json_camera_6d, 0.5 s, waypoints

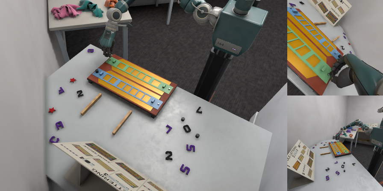R -202 -249 1225, -7 60 80, -37 73 -58, 10, tips 15 34 124, 23 59 125, 6 58 125, -11 43 56, -22 42 51. Base. Camera 886, 6 -60 -79
{"arm": {"position": [-0.202, -0.249, 1.225], "rotation": [0.927, 0.335, -0.166, -0.367, 0.728, -0.579], "gripper": 0.010, "thumb": [0.015, 0.034, 0.124], "index": [0.023, 0.059, 0.125], "middle": [0.006, 0.058, 0.125], "ring": [-0.011, 0.043, 0.056], "little": [-0.022, 0.042, 0.051]}, "base": [0.000, 0.000, 0.000]}

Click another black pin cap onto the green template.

{"arm": {"position": [-0.203, -0.234, 1.237], "rotation": [0.927, 0.335, -0.167, -0.367, 0.728, -0.579], "gripper": 0.000, "thumb": [0.015, 0.045, 0.120], "index": [0.022, 0.054, 0.124], "middle": [0.006, 0.051, 0.122], "ring": [-0.011, 0.043, 0.056], "little": [-0.022, 0.042, 0.051]}, "base": [0.000, 0.000, 0.000]}
